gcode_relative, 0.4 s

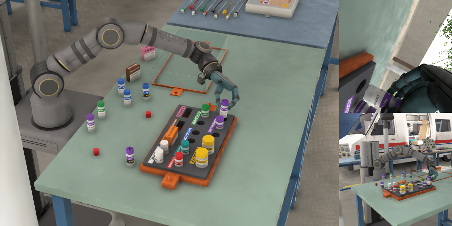R 645 114 83, 15 -89 -42, 98 17 -1, 18, tips 13 23 104, 19 54 106, 3 55 105. Camera 1003 -1361 1120, -29 77 -58, 94 34 -1

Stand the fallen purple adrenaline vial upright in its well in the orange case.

G91 G1 X-0.8 Y0.2 Z-6.2 A1.8 B-3.4 C0.0 S3.3
